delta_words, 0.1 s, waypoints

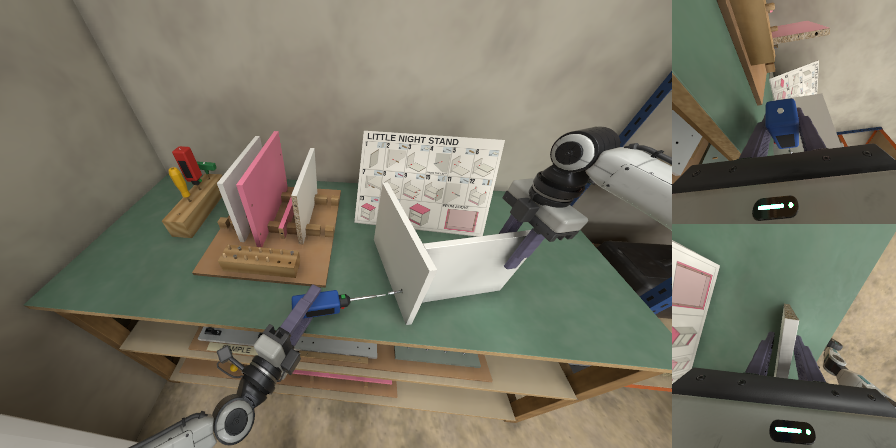R 386 437 357, 0 100 0, 16 0 -99, 36. L -50 525 302, 48 0 88, 0 -100 0, 42. Base. Head 6 43. Camera 586, 0 69 73, 100 0 0

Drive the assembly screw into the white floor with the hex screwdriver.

R up 1 tipaway 0 close 36 L right 0 tipaway 0 close 10 E499500
